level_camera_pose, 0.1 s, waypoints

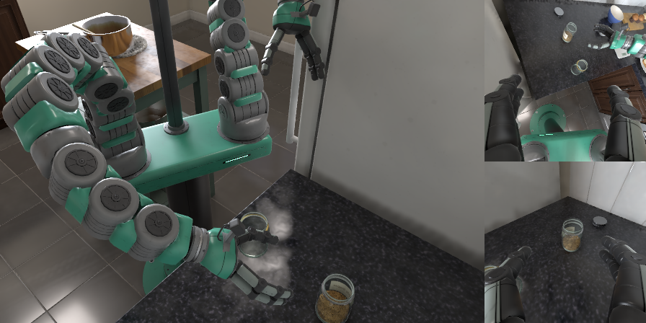R 61 611 405, 88 46 5, 8 -4 -100, 107, tips 0 -62 146, 12 62 147, -12 62 147. L 114 417 786, 3 77 -63, -86 -30 -41, 126, tips 0 75 145, 12 -74 147, -12 -74 147. Camera 1663, 0 66 75, 100 0 0
R515653351588546505508496400107t500500500i500500500m500500500 L529604447503577437414470459126t500500500i500500500m500500500

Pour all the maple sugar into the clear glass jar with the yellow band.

R523663348590544504506497400105t500502500i500499500m500499500
